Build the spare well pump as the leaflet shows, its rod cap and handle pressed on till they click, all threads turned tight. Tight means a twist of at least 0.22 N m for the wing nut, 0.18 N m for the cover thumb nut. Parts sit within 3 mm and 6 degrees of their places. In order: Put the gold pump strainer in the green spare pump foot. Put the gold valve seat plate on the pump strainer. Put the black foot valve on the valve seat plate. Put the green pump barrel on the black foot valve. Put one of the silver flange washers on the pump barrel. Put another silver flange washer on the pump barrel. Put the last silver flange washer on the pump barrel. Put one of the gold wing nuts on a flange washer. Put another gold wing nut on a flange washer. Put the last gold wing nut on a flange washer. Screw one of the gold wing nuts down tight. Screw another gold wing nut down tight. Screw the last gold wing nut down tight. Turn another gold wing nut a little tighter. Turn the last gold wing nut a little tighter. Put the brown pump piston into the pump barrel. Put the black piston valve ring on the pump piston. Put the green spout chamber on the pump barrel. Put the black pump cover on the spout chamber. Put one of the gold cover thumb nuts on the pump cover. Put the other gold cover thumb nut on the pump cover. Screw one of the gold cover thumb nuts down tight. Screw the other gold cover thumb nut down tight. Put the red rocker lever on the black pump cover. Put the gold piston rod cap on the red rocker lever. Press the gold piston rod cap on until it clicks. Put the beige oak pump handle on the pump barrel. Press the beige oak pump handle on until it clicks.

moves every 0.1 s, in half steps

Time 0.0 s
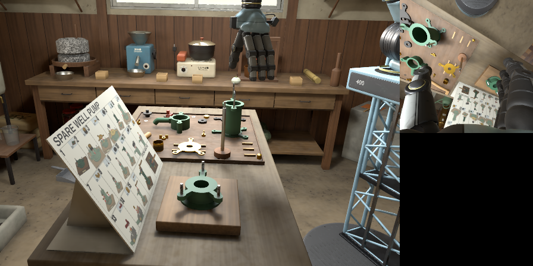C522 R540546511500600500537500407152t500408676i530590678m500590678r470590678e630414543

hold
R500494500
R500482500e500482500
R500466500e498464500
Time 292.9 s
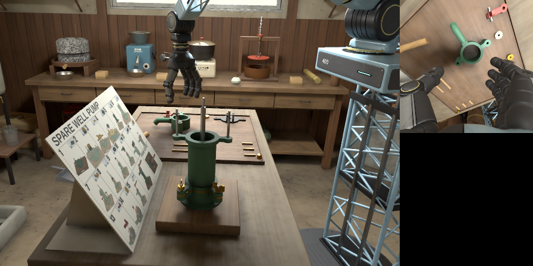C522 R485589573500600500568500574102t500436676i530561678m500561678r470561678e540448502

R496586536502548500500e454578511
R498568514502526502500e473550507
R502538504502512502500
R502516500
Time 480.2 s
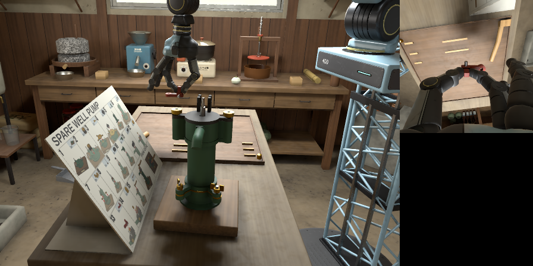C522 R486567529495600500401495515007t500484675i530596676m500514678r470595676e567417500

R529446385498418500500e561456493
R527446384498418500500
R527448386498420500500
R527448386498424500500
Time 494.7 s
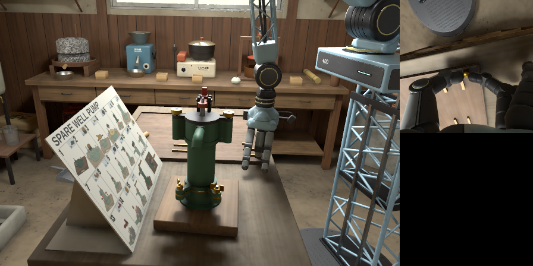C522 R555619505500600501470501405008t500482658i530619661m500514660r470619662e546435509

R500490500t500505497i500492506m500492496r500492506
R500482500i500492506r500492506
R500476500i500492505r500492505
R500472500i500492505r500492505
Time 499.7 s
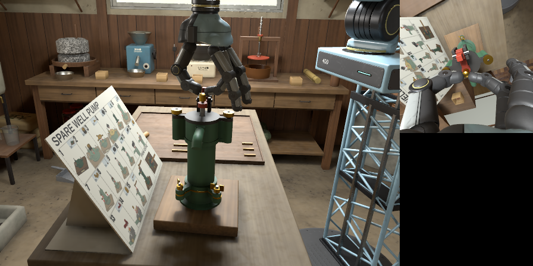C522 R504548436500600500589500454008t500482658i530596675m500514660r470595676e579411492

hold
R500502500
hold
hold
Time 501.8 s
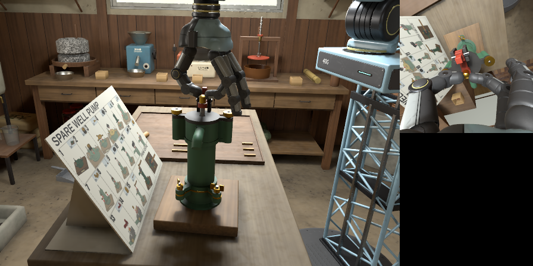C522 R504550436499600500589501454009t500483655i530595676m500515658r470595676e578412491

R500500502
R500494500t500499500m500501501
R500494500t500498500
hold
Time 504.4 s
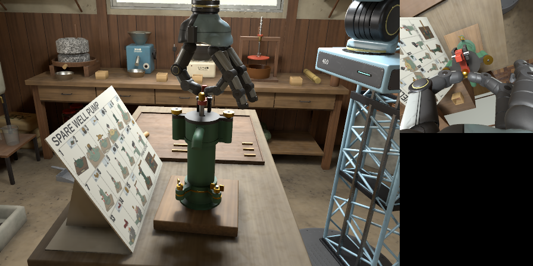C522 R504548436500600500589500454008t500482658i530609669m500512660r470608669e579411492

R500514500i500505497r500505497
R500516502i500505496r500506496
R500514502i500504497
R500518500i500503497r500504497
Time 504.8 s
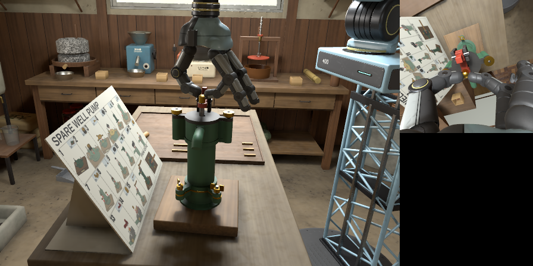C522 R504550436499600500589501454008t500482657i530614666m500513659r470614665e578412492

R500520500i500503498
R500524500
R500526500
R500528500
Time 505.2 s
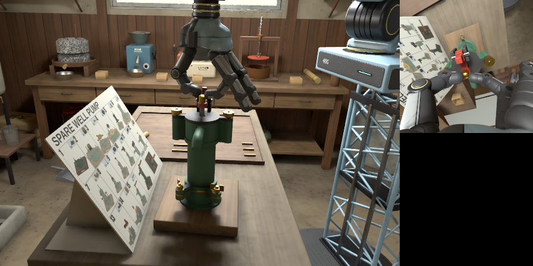C522 R504550436499600500589501454009t500482656i530617663m500514658r470616664e578412491

R500530500
hold
hold
R502532500
R502534500
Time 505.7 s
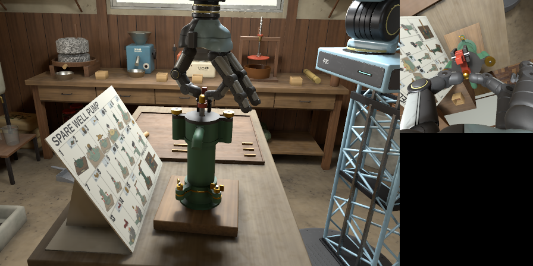C522 R504551436499600500589501454009t500482654i530617664m500515658r470616664e578412491

R502536500
R502536498
R502534498
hold
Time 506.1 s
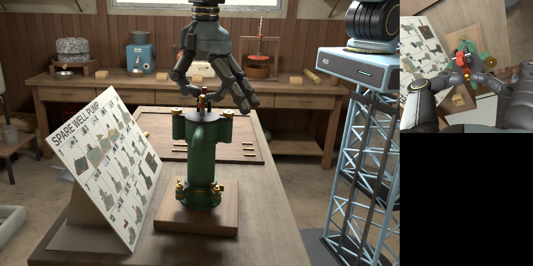C522 R504552437498600500589501453010t500484651i530617664m500517660r470616664e577412491

Rm500490497
Rt500501505i500499501m500489496r500499501
R504532496
Rt500502505m500488496r500498502
R504534496t500503505m500487496r500498502
R504536498m500486495r500498501
R504538498t500504504r500501499
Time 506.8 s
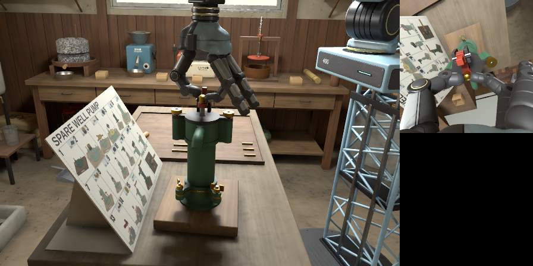C522 R504552437498600500589501453010t500484651i530616664m500517660r470615666e577412491

Rm500485494r500503498
hold
Rt500505504i500499500m500483493r500504497
hold
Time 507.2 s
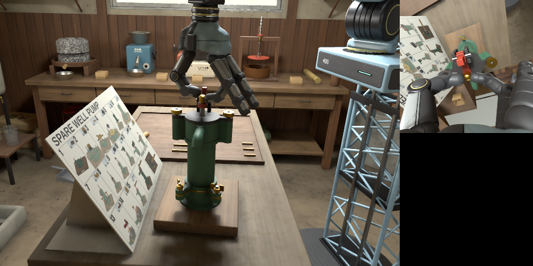C522 R503552437498600500589501454010t500484650i530616665m500517660r470616664e577413491

R506534497t500504502i500499500m500486495
R506516497t500501501i500501500m500495499
R504496496t500501500i500500501m500499500
R504488498t500501499i500501500
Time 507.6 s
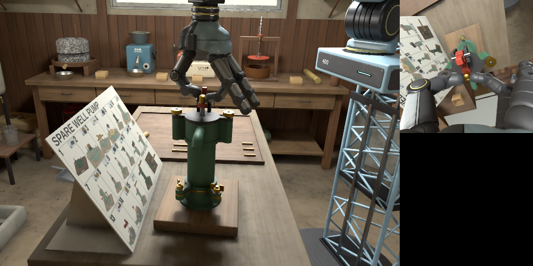C522 R504551436499600500589501454011t500483652i530616664m500517660r470617664e577412491

R502486500t500501499
R500486500
R500492500
Rt500502498
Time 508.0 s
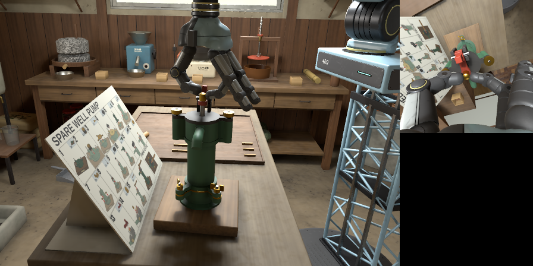C522 R504550436500600500589500454012t500482653i530615665m500517660r470617664e578412492

Rt500502497
Rt500503497i500501499
Rt500503496
Rt500498504i500510491m500498499r500508493
Rt500499504i500510492m500496498r500506494
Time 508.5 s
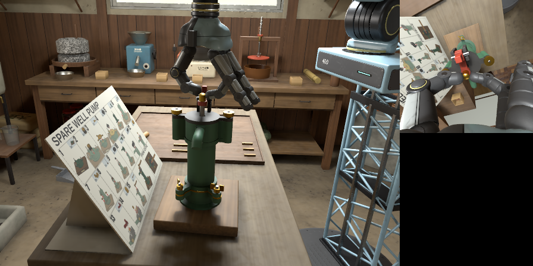C522 R504550436500600500589500454012t500481655i530616664m500516660r470620662e578412492

Rt500500503i500506495m500495497r500502498
R500494502i500500499m500496499r500498502
R500492502i500497502r500498501
R500490502i500499501m500499500r500499501
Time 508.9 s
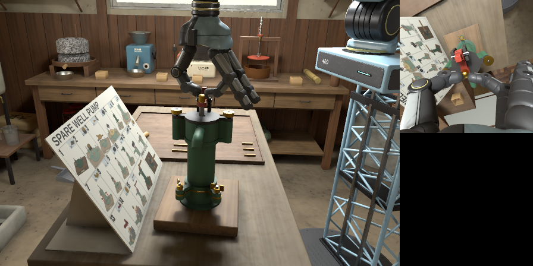C522 R504549436500600500589500454008t500481657i530613666m500513659r470616664e578411492

R500490502i500502499r500498501
R498490500r500496503
R498490500i500501499r500498501
hold
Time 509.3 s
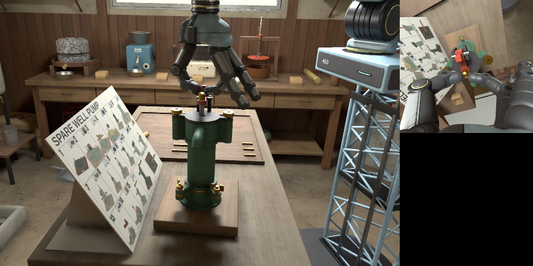C522 R504548436500600500589500454008t500481658i530615665m500513658r470610669e578411492

R500494502i500498501
Ri500497502
Ri500496502
Ri500496503
R500500500i500498501r500507495
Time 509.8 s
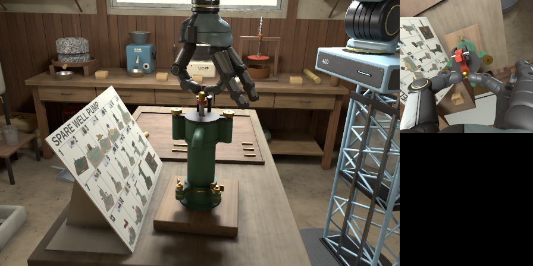C522 R504548436500600500589500454008t500481658i530611668m500513658r470609669e579411493

R500510500i500502499r500509493
R500516502i500504497r500509493
R500514502i500505496e499504490
R500512500r500506495
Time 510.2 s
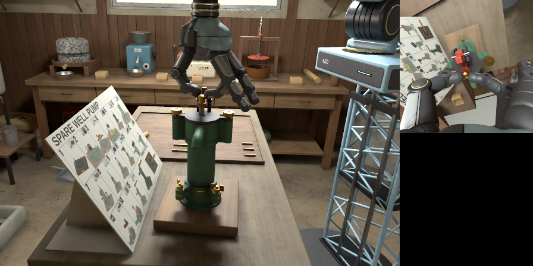C522 R504550436500600500589500454009t500482656i530614665m500514658r470615665e578412491

R502516500i500503498
R500520500t500500501
R500522500
R500524500
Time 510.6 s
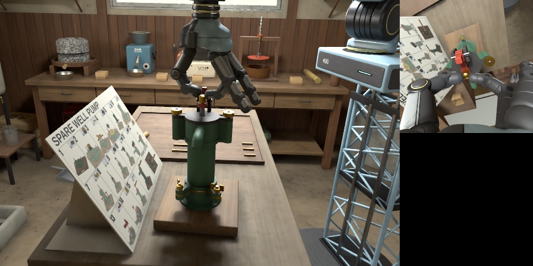C522 R504550436499600500589501454009t500482655i530617663m500515657r470616665e578412491

R500526500
R502528500
hold
hold
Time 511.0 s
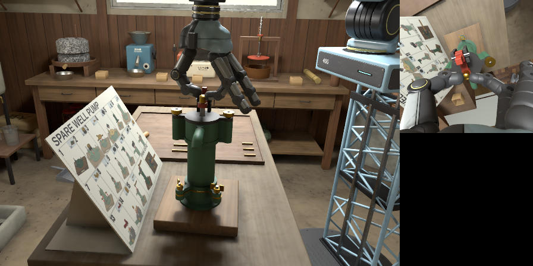C522 R504551437499600500589501454010t500483653i530617664m500516657r470616665e578412491

R500532498
R500538498
R502542498
R504544496
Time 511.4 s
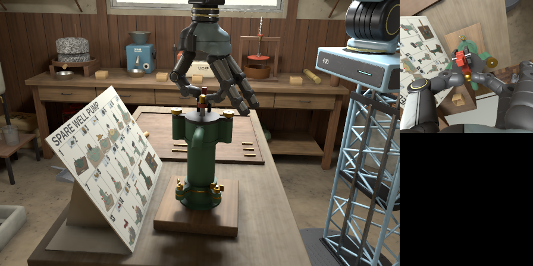C522 R503552437498600500588501453011t500485648i530617664m500519660r470616665e577413490

Rt500498507i500499501m500492497
R506538497
Rt500501503i500498501m500495502r500503497
Ri500499500
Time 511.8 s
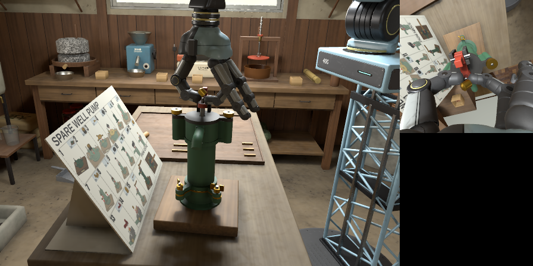C522 R504554436499600500589501454007t500483653i530615665m500513655r470615665e576413490

R498502500500500500500i500499501
Rm500497502
Rt500502501i500499501m500497500r500505496
R500508500t500502501i500500499m500496500
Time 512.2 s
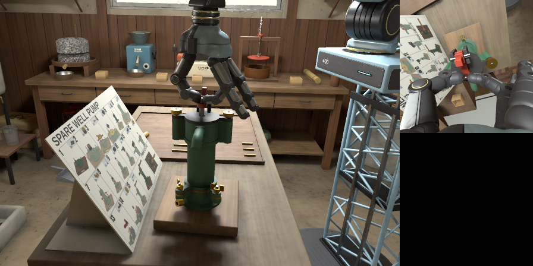C522 R504553436498600500589501454005t500484655i530614666m500512657r470614666e577413490

Rt500503500i500501499m500495499
Rt500503500i500498501m500494499r500503497
R500510500t500504500m500493498
R500516500i500496502m500492498r500503498
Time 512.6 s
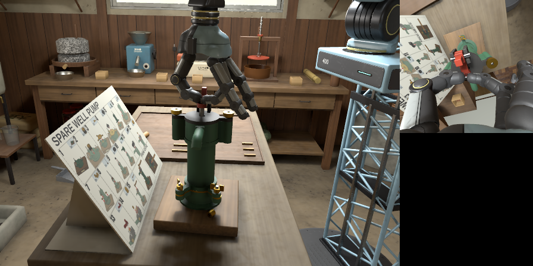C522 R504553436499600500589501454003t500485655i530613666m500511657r470612667e577413490

R500524500t500504499i500498502m500492497r500504497
R502530502t500505499i500498501m500491497r500504497
R502534502i500498502r500502498
Ri500498501m500490498r500501499
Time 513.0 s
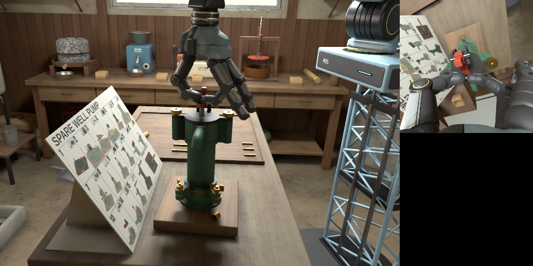C522 R504554436499600500589501453002t500486653i530610668m500511655r470614666e576413490

Rt500505500i500498501m500489498
Ri500498501m500488497r500502498
Rt500506500i500498501r500502498
Ri500498501m500487497
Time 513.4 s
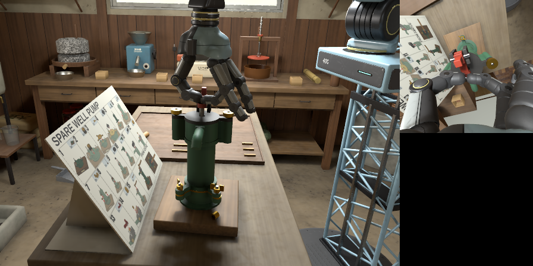C522 R504554436499600500589501453001t500486653i530608669m500511654r470609669e576414490

R500510500t500505500i500500501m500489498r500503498
R500474500t500500502i500508495m500497501
R500456502t500494504i500515489m500506504r500512490
R502460502t500492503m500509503r500509493
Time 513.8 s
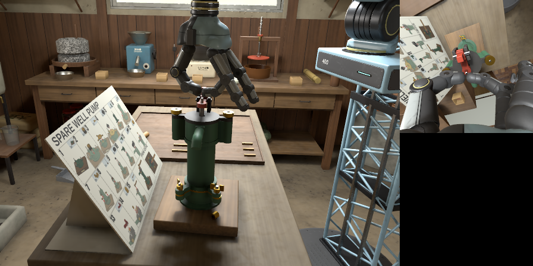C522 R504548436499600500589501454005t500484656i530618663m500512658r470614666e578411492

R502480500i500510492m500509503
R500496498r500505496
Rr500505496
Rr500505496
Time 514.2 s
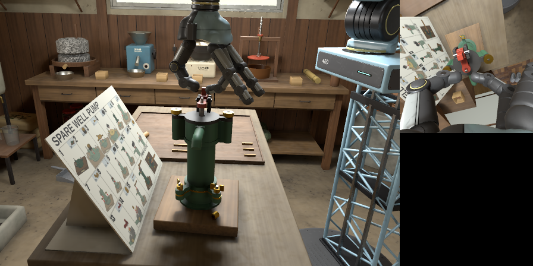C522 R504546436499600500589501454017t500479657i530625657m500519660r470620661e579410493

Rr500505495
hold
Rr500502498
Rt500501500m500499500
Rt500505500m500495500
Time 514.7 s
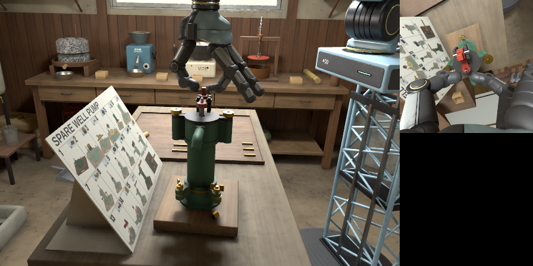C522 R504546436499600500589501454017t500479657i530625657m500519660r470625657e579410493

hold
Rm500495500
Rt500503500m500495500
Rt500503500m500495500
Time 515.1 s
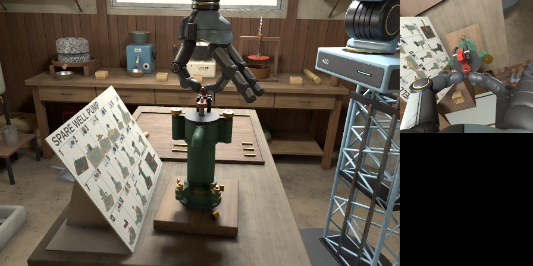C522 R504546436499600500589501454008t500483658i530625657m500514660r470625657e579410493

Rt500504500m500495500
Rt500504500m500495500
Rt500504500
R500498500t500504500
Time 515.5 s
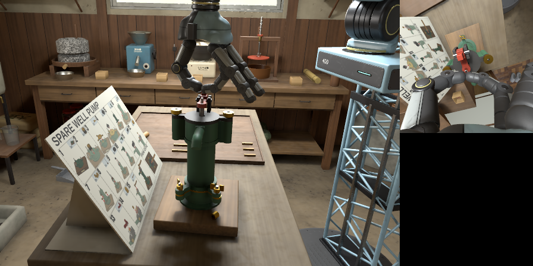C522 R504546436499600500589501454000t500487658i530625657m500508661r470625657e579410493

R500494500t500500499
R500492500t500501499i500498502m500496498r500496503
R500492502i500495504r500493506
R500494502t500502499i500494505r500493506
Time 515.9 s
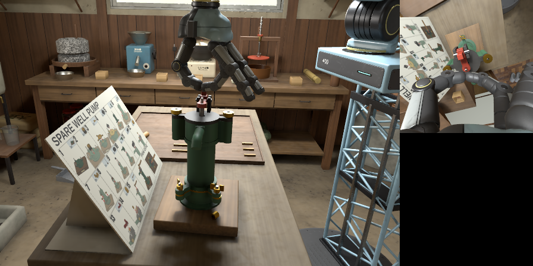C522 R504545436499600500589501454000t500487658i530622659m500507661r470621660e580410493

R500494500i500495504r500493505
Ri500494505r500493505
Ri500494504r500495504
Ri500496503r500497503
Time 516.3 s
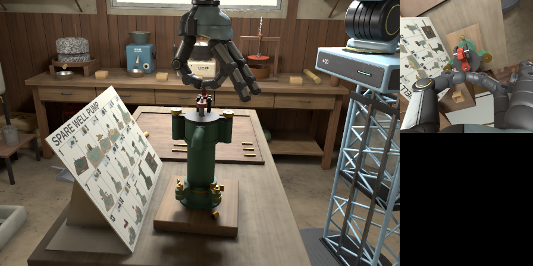C522 R504544436499600500589501454000t500487658i530615665m500507660r470613666e580409493

Ri500498501r500498502
R500498500i500497502r500498501
R502474502t500497503i500499500m500503503r500501498
R503442506t500479514i500507495m500523513r500508493
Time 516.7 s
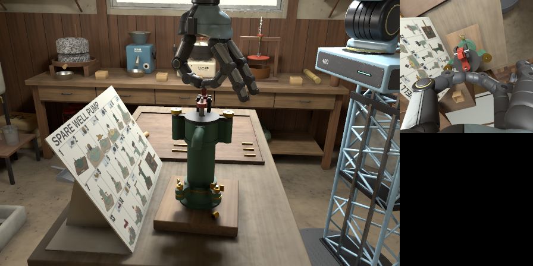C522 R504542436499600500589501454000t500487659i530611667m500508661r470610668e581409494

R512412516t500465517i500512491m500535515r500513490
R518394522t500467513i500511491m500537512r500510493e555460532
R521392527r500506495
R523400527r500502498
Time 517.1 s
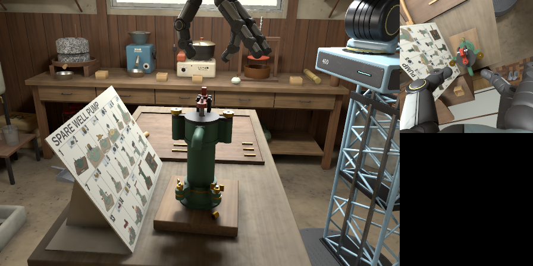C522 R507521440498600499589501454071t500452677i530623658m500547678r470624658e592400501

R519420524t500496499r500501499
R516442520t500498499r500503497
R509466511r500505496
R504484504
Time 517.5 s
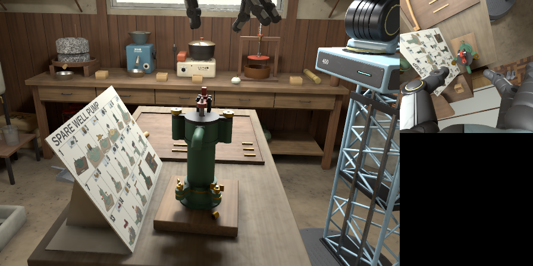C522 R511507444498600499589501454079t500448676i530625657m500550678r470622660e599396506

Rr500503497
R500498500
hold
hold
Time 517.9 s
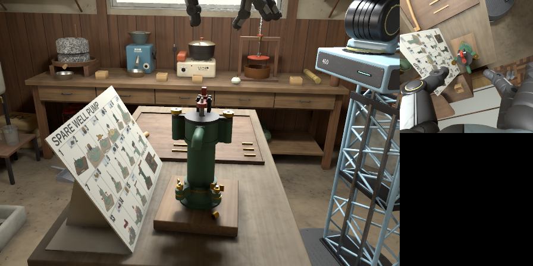C522 R511507444499600500589501454079t500448676i530625657m500550678r470625657e599396506

hold
R504500480500530500500
R509498459500562500500
R512498451500574500500
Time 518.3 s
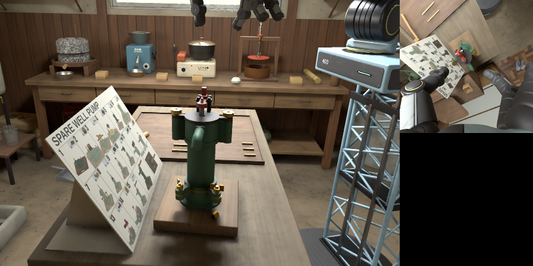C522 R512506440499600500576501435079t500448676i530625657m500550678r470625657e599396504

R509498455500576500500
R509498461500576500500
R506496462500578500500
R508496463500580500500
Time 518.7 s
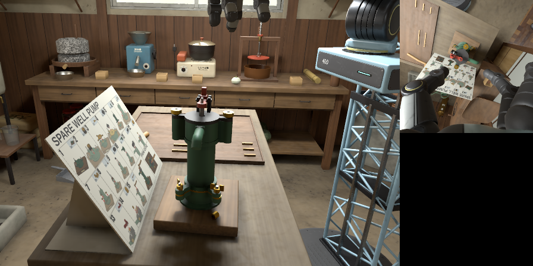C522 R514506430499600501519501402079t500448676i530625657m500550678r470625657e600398497

R508498463498580500500e508508465
R508498465498578500500
R508498463500578500500
R508496463500580500500
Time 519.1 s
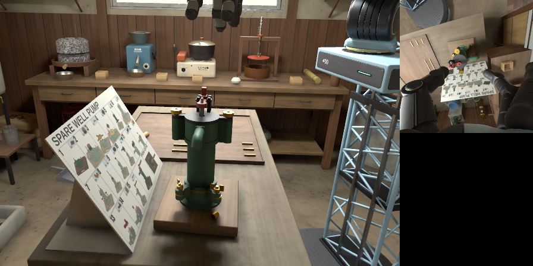C522 R516505422500600501460501408079t500448676i530625657m500550678r470625657e601400490

R509498461500580500500
R509498459498576500500
R511498457498570502500
R509496461500558502500
